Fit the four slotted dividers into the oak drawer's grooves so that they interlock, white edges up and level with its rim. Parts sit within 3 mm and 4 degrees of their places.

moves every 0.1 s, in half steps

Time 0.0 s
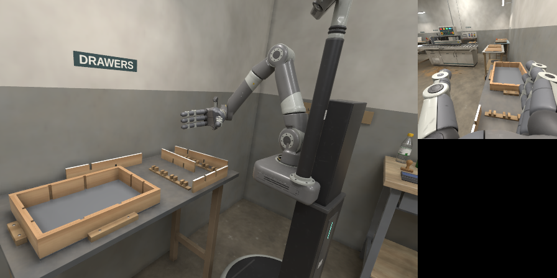C516 R497551498451507413413509549152t500408676i530590678m500590678r470590678e582470521

hold
B500500498
B500500493
B500500485
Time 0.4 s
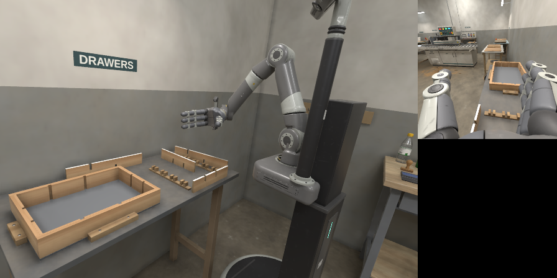C516 R497551499450507414414509550152t500408676i530590678m500590678r470590678e583470521

B500500477
R501500502 B500500470
B500500464
B500500458
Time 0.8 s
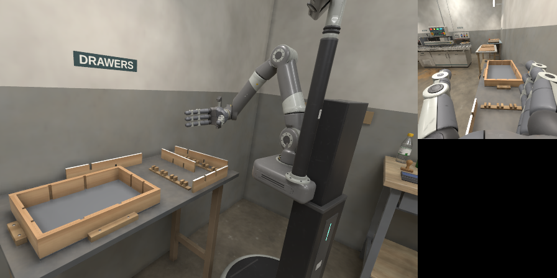C516 R500551511442507419419509558152t500408676i530590678m500590678r470590678e587470524

R501500502 B500500451
B500500445
B500500440
B500500436
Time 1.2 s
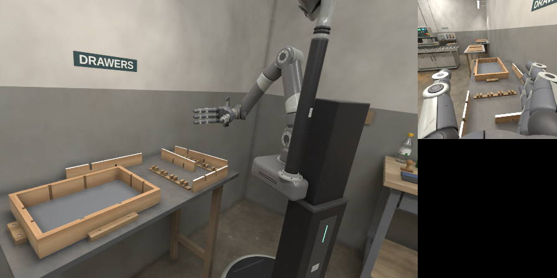C516 R508551530429507430431509571152t500408676i530590678m500590678r470590678e595470528

B500500431
B500500427
B500500424
B500500422
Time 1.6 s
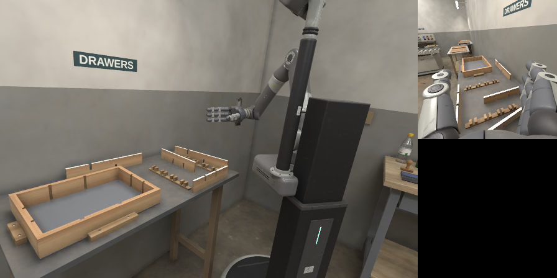C516 R523551553415507448449509585152t500408676i530590678m500590678r470590678e607470531

B500500419
R501500502 B500500418
B500500417
B500500417
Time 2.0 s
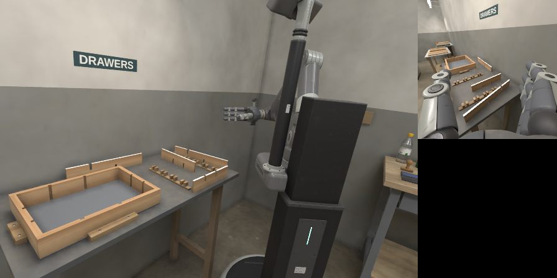C516 R545551574405507471472509595152t500408676i530590678m500590678r470590678e621471532

B500500418
B500500419
B500500421
B500500424
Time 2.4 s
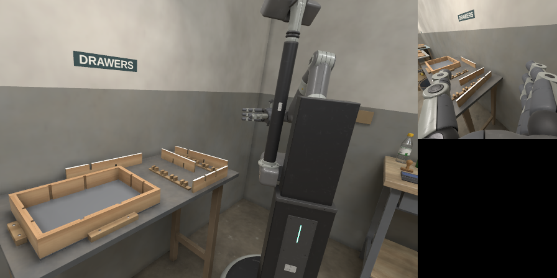C516 R572551589400507495496509599152t500408676i530590678m500590678r470590678e634471529

B500500427
B500500430
B500500435
B500500440
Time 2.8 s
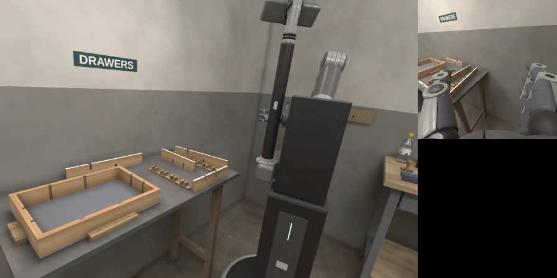C516 R596551595402507516517509598152t500408676i530590678m500590678r470590678e645471524

B500500446
R497500499 B500500451
B500500457
B500500463
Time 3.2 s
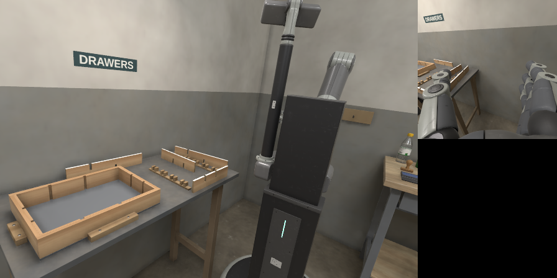C516 R613551597405507530531509595152t500408676i530590678m500590678r470590678e652470519

B500500471
B500500478
B500500485
R497498499 B500500492
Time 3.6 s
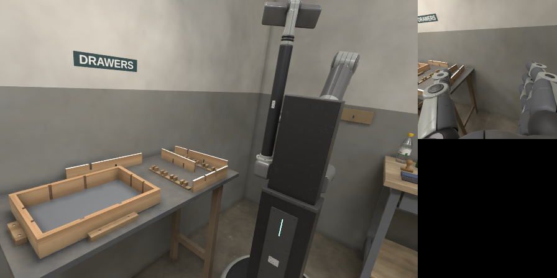C516 R620551597407507536537509593152t500408676i530590678m500590678r470590678e655470516

B498500498
B490500503
B480500507
B470500511
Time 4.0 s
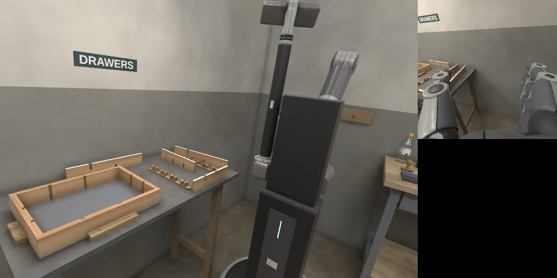C516 R615551592407507535535509593152t500408676i530590678m500590678r470590678e652470513

B461499513
B452499516
B445499516
B440499518
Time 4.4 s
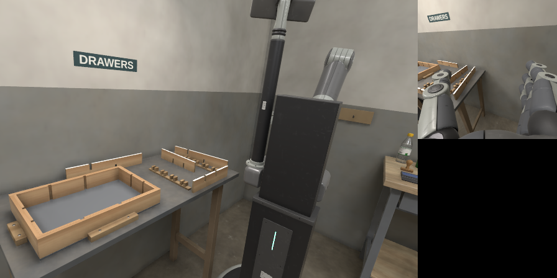C516 R596551575405507530531509595152t500408676i530590678m500590678r470590678e638470498

B436499520
B434499521
R499500498 B434499521
B435499521
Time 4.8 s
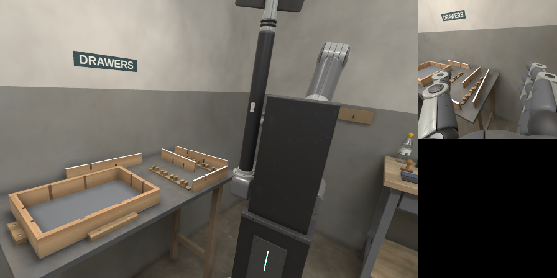C516 R572551550403507524525509596152t500408676i530590678m500590678r470590678e619470477

B438499520
B443499518
B449499516
B456499513
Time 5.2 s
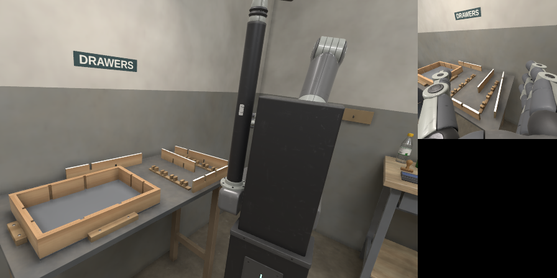C516 R553551528402507519520509598152t500408676i530590678m500590678r470590678e603470457

B465499510
B475500507
B485500504
hold
